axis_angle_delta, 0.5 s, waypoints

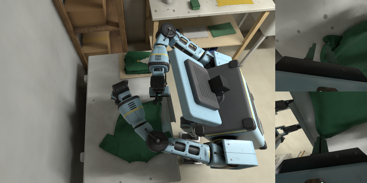R 374 -101 891, -15 -2 -99, 99 0 -15, 3. L 607 -50 907, 7 -4 -100, -89 45 -8, 34. Base. Camera 467 416 1940, 4 -47 -88, -100 -4 -3

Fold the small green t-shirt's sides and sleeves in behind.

right position: 0.0 0.0 0.0; gripper: 0.4
left position: -0.6 -0.7 -0.7; rotation: 0.06 0.19 0.98 13.8; gripper: 3.6
base: 0.0 0.0 0.0
